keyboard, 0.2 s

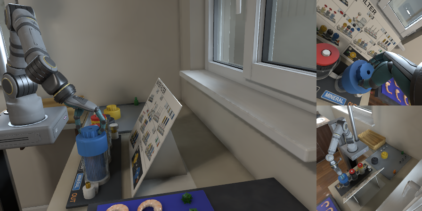R -217 268 657, 0 100 0, 100 0 -1, 46, tips 12 9 104, 18 67 105, 4 67 105. Base. Camera 449, -2 29 96, 100 5 0

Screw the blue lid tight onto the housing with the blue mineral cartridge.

> f1 e20 x15
